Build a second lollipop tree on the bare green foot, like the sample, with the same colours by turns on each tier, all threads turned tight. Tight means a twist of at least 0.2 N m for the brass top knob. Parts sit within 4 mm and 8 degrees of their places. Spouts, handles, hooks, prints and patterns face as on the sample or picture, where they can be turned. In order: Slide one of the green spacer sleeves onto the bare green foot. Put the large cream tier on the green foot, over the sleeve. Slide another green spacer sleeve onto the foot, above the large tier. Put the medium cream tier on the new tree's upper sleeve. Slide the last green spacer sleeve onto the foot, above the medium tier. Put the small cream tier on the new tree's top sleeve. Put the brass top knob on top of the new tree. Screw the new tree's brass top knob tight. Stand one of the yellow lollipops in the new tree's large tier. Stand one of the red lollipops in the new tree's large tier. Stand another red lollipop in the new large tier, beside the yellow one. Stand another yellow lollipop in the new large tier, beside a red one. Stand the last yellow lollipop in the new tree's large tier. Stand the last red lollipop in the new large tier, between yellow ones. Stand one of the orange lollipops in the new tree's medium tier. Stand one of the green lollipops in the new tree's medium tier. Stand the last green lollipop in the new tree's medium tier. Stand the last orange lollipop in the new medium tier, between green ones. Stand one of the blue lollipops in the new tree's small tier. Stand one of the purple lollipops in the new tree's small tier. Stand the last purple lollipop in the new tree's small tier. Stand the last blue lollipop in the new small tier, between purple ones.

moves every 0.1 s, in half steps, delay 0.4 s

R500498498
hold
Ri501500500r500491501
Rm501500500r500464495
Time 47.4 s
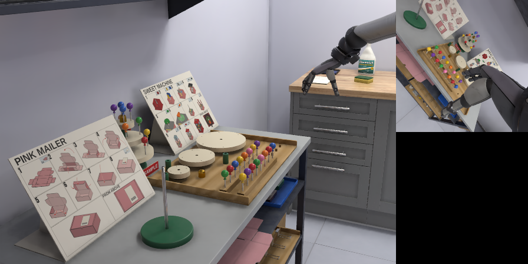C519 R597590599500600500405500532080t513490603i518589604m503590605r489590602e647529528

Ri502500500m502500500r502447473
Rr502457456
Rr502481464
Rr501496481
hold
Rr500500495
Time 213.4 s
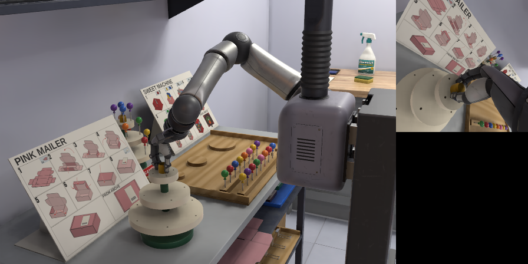C519 R472618524500600500434500575020t512522605i520555606m505555606r492534555e526547566

R500498500500520500500m499488495r500500498e492506492
R500498500500540500500t504525490i498490496m500487494r500500498
R500498500500564500500t505528488i498488495m500485493r500500498
R500498502500582500500t506529487r500500498
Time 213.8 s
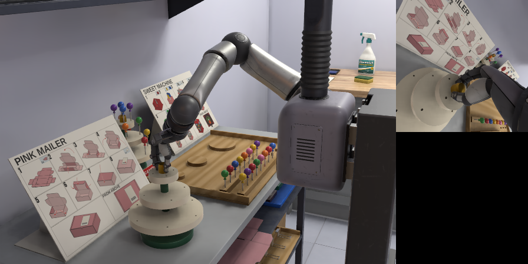C519 R472618524500600500437500578017t512524604i520552605m505554605r492534553e526547565

R502498502500590500500t508529487m499484493r500500498
R502498502500588500500t511528487i497490496r500500498
R504498502500570500500e483512462
R506496502500540500500t517525490i497492497r500501499
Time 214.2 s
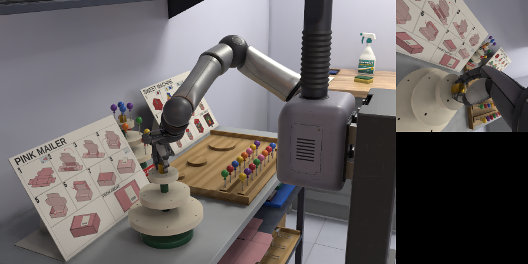C519 R472618524500600500461500592016t508524604i520551604m506555605r492534551e523548561

Rt519524491m499485493
R502496500500504500500r500501499
Rt520523491i498492497m499487494r500501499
hold
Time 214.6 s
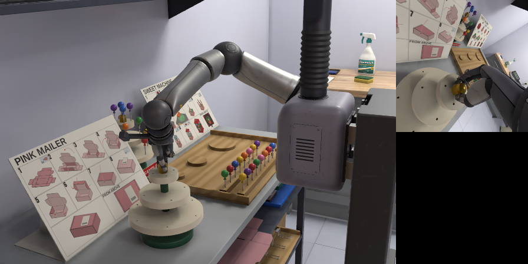C519 R472618524500600500509500600014t502526602i520550604m505554605r492534548e519552553

Rt520522491m499488494r499501499
Rt512517495i498494498m500491496r500501500
Rt505506499i499498499m500497499r500500501
R498496500t499499500i500501500m500501500r501499500
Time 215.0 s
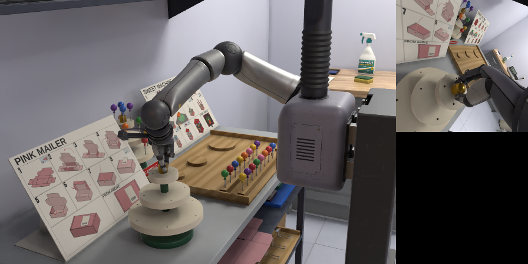C519 R472618524500600500512500599015t504525603i521551604m505554605r492535547e519551552

R498494500t500498500i500502500m500502500r500499500
R500490498500502500500t501497500i500503500m500503500
R500472498500504500500t501497500i500504500m500504500
R502454500500508500500t506490501i500509501m500509500r500499504e514476492
R512444508500524500500t507492501i500509501m500507500e518472496
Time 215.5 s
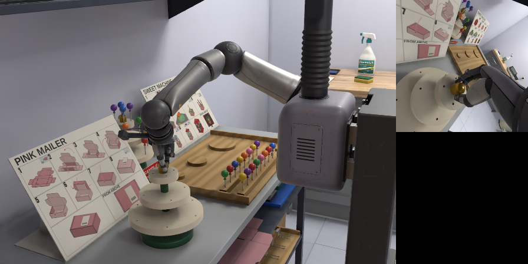C519 R473618524500600500512500599017t503524603i521552604m505555605r492536547e519551552

R526450520500542500500t507495501i499507500r500499506e518474506
R547468537500556500500r500500505
R563488551500562500500t503500500
R573502561500564500500i500501500r500500502
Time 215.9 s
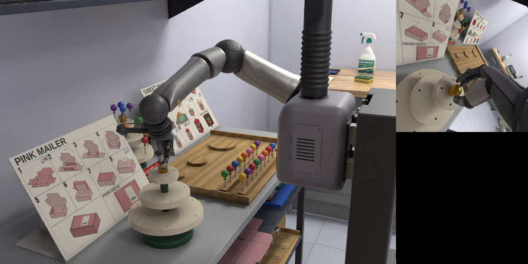C519 R472614524500600500515500599027t505519603i521557605m505560605r492535548e520550552

R577504565500564498500
R577504565500564498500
R577504563500564498500
R577506563500566500500
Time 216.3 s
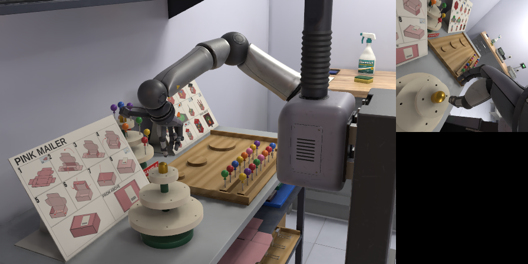C519 R479607530499600500544500590038t511514604i520564605m505564605r492534555e523545556

R575508561500566498500
R571510559500564498500
R567514555502564498500
R565524553502564500500
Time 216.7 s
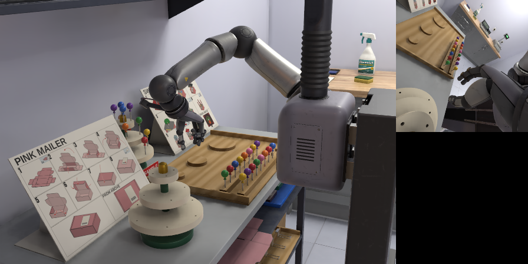C519 R493608542500600500576501565038t512514604i520565605m505564605r492534555e531543569

R565532553500564500500
R563544551500564500500
R563554551500564498500
R559564547500564498500
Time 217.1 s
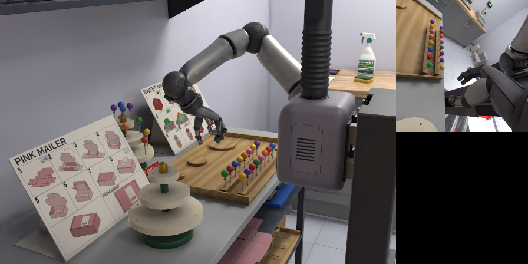C519 R506610553500600500595500530038t512514604i520565605m505564605r492534555e542542581

R555568543500564500500
R551570539500564500500
R547570535500562500500
R537564527500550500500
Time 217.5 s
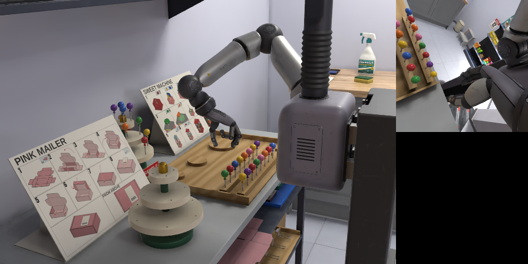C519 R516617562499600500600501494038t512514604i520565605m505564605r492534555e554545592

R526558520502536500500
R514554512
R506550506
R502532500500502500500
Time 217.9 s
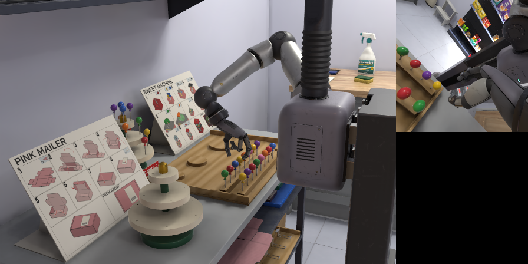C519 R527631571500600499587500451038t512514604i520565605m505564605r492534555e566552601

hold
R500502498500500500500
hold
hold
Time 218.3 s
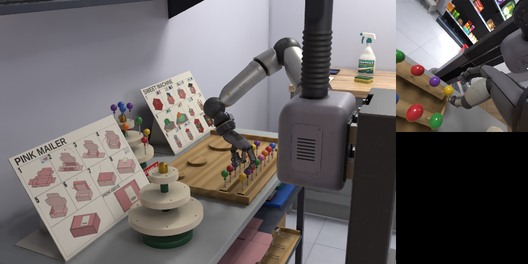C519 R531641574500600500578500438038t512514604i520565605m505564605r492534555e569557604

hold
hold
hold
R498498496
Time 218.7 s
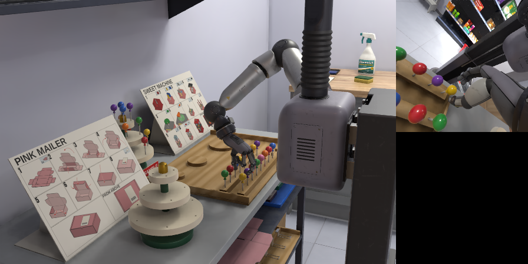C519 R531643574500600500578500437038t512514604i520565605m505564605r492534555e568558604

hold
hold
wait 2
R502522496t500505500i500496500m500495500
R504540494
